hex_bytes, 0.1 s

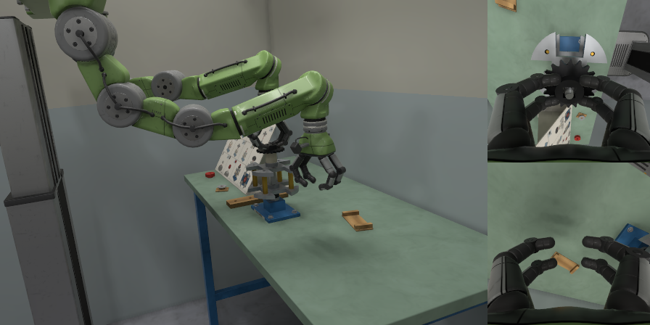R 167 334 985, 0 100 1, -70 0 72, 36, tips 18 -26 130, 18 26 130, -18 27 131, -18 -26 131. L 63 272 1210, 0 100 -1, -94 0 -34, 24, tips 18 22 130, 18 -19 130, -18 -20 131, -18 22 131. Base. Camera 485, -2 25 97, 100 8 0

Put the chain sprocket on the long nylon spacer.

800800800800800800B6A80080080080080080080080080080080080080080081C800800800ED2800800800800800800800800800800800800800800800
